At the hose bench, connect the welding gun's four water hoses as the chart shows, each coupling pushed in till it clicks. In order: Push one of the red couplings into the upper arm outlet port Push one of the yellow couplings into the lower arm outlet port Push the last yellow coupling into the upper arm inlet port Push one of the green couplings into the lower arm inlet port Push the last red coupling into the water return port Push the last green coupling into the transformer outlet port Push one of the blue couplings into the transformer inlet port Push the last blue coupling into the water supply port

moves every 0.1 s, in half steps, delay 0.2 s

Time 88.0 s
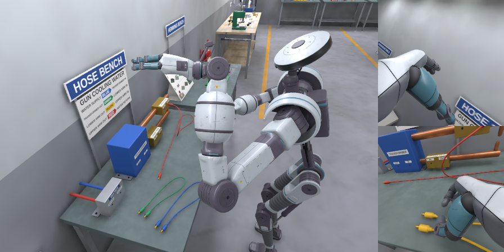C535 R521756581476576440407500537014t524534633i526583635m509555593e659715660 L460578461423528557564541566119t521514652i530370654m506370654e517674389

R486536482502492500500
R487542479
R490532483
R494522481
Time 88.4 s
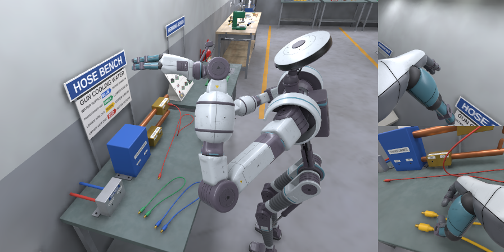C535 R519762578479577439406500533014t524534633i526583635m509555593e656718658 L459578461423528557564541566119t521514652i530370654m506370654e517674389

R493508475
R490502471t501500500
R488500471
R491506475
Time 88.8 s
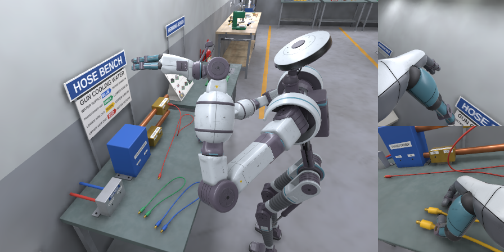C535 R518765574479577440406500533014t524534633i526583635m509555593e654722654 L460578461423528557564541566119t521514652i530370654m506370654e517674389

R494510481
R497508488
Rt500500501
hold
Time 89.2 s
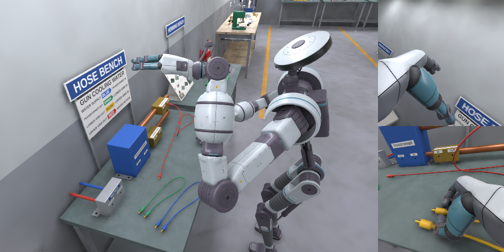C535 R516766569479577440406500533014t524534633i526583635m509555593e651726652 L459578461423528557564541566119t521514652i530370654m506370654e517674389

hold
Rt500501500i500498500
R500504500t500504500i501495500
hold
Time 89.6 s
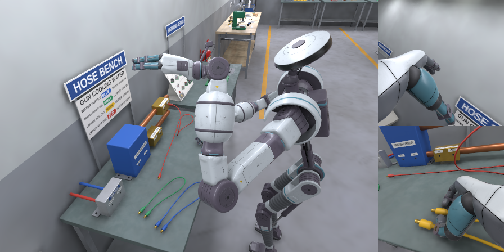C535 R516766569479577440406501533014t524534633i526582635m509555593e651726652 L460578461423528557564541566119t521514652i530370654m506370654e517674389

Rt500504500i501495500
Ri500495500
Ri500495500
Rt499503500i500495500
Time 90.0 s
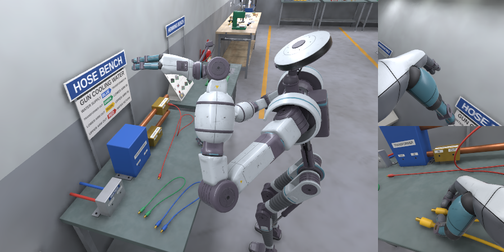C535 R516766569479577440406501533009t525537634i527577635m509555593e651726652 L460578461423528557564541566119t521514652i530370654m506370654e517674389

Rt499504500i500495500
Rt499501499i500499499
Rt500505498i501496498m500500499
Rt500509496i501493496m500499496
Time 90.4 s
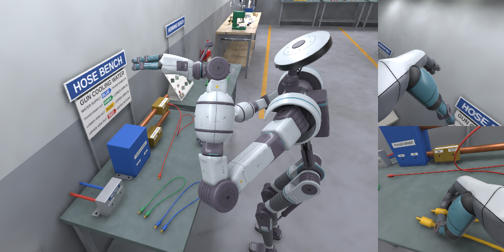C535 R516766569479577440406501533005t524538634i527572636m509555593e651726652 L460578461423528557564541566119t521514652i530370654m506370654e517674389

Rt501511496i502491496
R498502502m500500496
R498488502m500500496
R498470502m500500496
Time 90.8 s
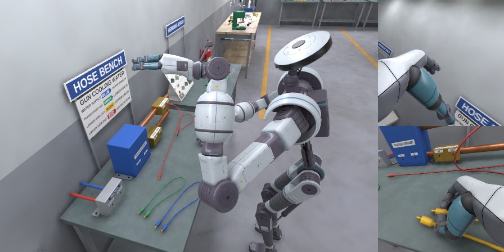C535 R516766569479577440406501533003t525539633i527571635m509554589e651726652 L460578461423528557564541566119t521514652i530370654m506370654e517674389

R500452500m500500496e492480515
R500444500m500500496
R500458500
Rm500500496
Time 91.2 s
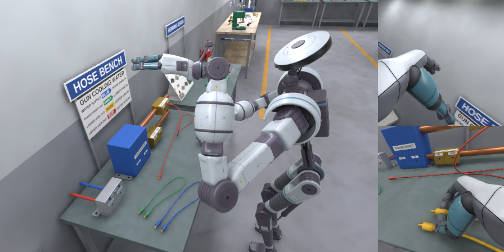C535 R516759569479577440406500534003t524539633i528571635m509554584e650722654 L459578461423528557564541566119t521514652i530370654m506370654e517674389

R500498500
hold
Rt501510496i501491496m500502499
R488488497500508498500t502517492i502485492m500501500
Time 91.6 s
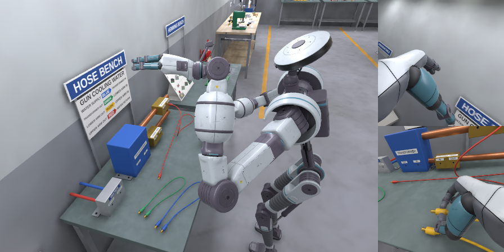C535 R516756569479577440406500534003t524539633i528571635m509554579e650722655 L459578461423528557564541566119t521514652i530370654m506370654e517674389

R471470495500520498500t503522489i504481488
R457456493500528496500
R449450494500534496500t503522489i504480488
R447452494498538496500m500501499e432538456
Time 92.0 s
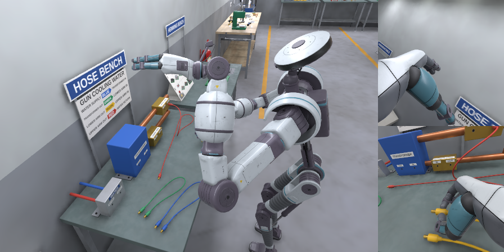C535 R511750569473577442410502545003t524540633i527571635m509555579e645726651 L460578461423528557564541566119t521514652i530370654m506370654e517674389

R449458494498538496500
R451464498500538496500
R456472499500538496500
R460482501498538496500
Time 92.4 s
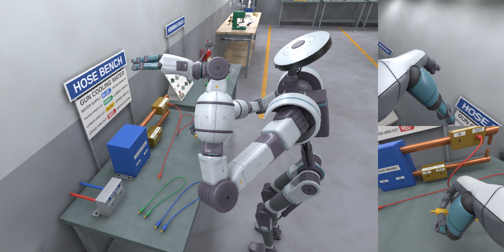C535 R500742568461577449426506566003t524540633i528571635m509556578e631734641 L459578461423528557564541566119t521514652i530370654m506370654e517674389

R462490503498538498500e443526446
R464494504498538498500e445522448
R466500506498538498500e447520446
R466502506498538496500e449520444
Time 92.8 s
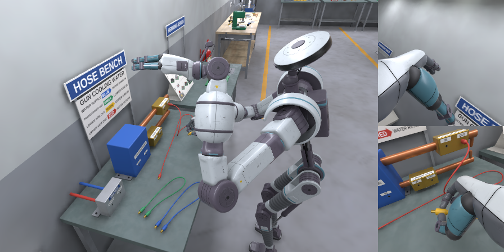C535 R490739570449576460449510585003t524540633i528571635m509556578e619740630 L459578461423529557564541566119t521514652i530370654m506370654e517674389

R466504506498538496500e449516442
R466502506498540498500e449514442
R466502506498540498500e449512442
R466502504498538498500e447508442
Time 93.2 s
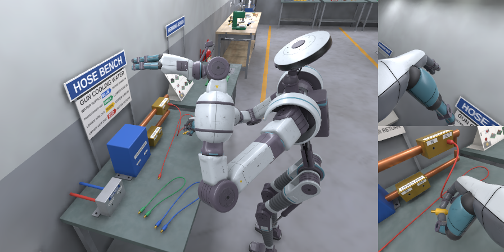C535 R484740572442576471471513595003t524540633i528571635m509556578e609743619 L459578461423528557564541566119t521514652i530370654m506370654e517674389

R466502506496538498500e449504444
R466504506496538500500e449502444
R465504508496538500500e449498444
R457512513498538500500e449494444
